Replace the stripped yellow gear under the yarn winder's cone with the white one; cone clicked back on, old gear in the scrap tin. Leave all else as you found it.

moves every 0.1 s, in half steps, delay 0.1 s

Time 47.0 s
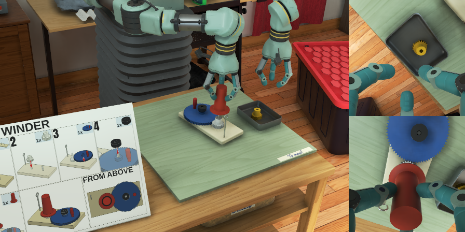C533 R543690580500600500591500542029t500477645i519511645m479511646e476636604 L586687600500600501407500464035t500526646i523487647m478487646e596626670

R495510507 Le497514495
R495522507
R497530505
R496530503
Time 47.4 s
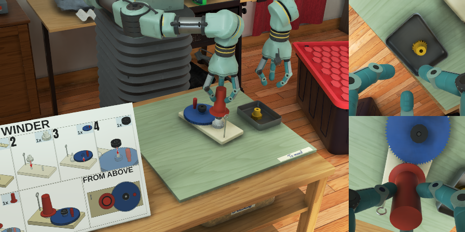C533 R543695580500600500591500542029t500477645i519511645m479511646e476640604 L586687600500600501407500464035t500526646i523487647m478487646e596627670

R496524503
R496522503
R495524503i482491490m521492490
R495522503
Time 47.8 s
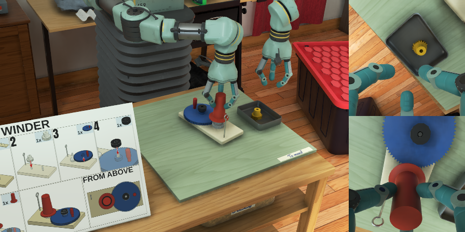C533 R543699580500600499591501542029t500477645i519511645m479511646e476643604 L586687600500600501407500464035t500526646i523487647m478487646e596627670

R496518501
R496510503
hold
hold
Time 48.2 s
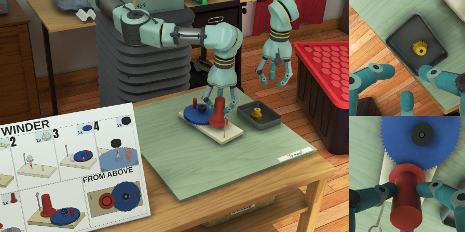C533 R543702580500600499591500542029t500477645i519511645m480512646e476645604 L586687600500600501407500464035t500526646i523487647m478487646e596627670

hold
R496498503
R496504503
R496508503
R496510503
R496512503t499512495i479490488m523490488
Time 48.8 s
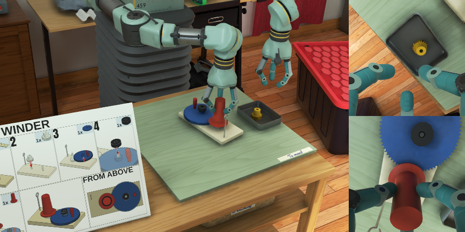C533 R543702580500600499591500542029t500477645i519511645m480512646e476645604 L586687600500600501407500464035t500526646i523487647m478487646e596627670

R496516503t499514494i477489486m525489486
R496520503t499516493i474488484m527488484
R496524503i475488485
R495528503t500518491i477487487m525486485
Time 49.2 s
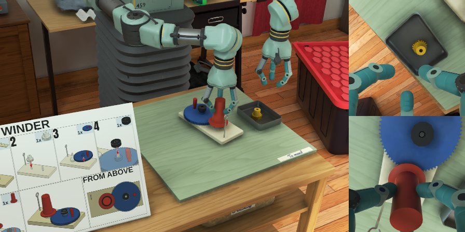C533 R543703580500600499591500542029t500478645i519511644m480511645e476646604 L586687600500600500407500464035t500526646i523487647m478487646e596627669

R495532503m525486486
R495534503
R498498500500500500500
R496498501
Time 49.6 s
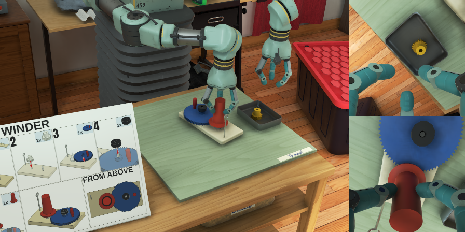C533 R543703580501600498591500542029t500478644i519510644m480511645e476646604 L586687600500600500407500464035t500526646i523487647m478487646e596627669

hold
R496502503500500500500
hold
hold
